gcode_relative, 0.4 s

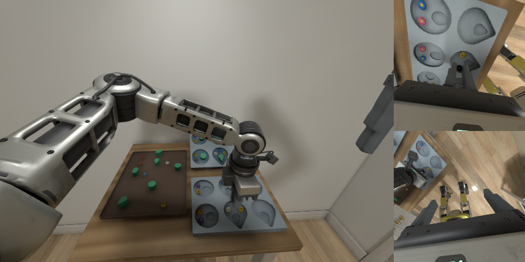R 344 -138 334, 0 0 -100, 0 -100 0, 110. L 414 61 51, 0 0 -100, -87 -50 0, 14. Base. Camera 121 40 429, 78 39 -49, 44 -90 0

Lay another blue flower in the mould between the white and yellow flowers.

T2 G91 G1 X0.1 Y-1.4 Z-1.6 A-0.2 B-0.1 C-0.4 S13.2
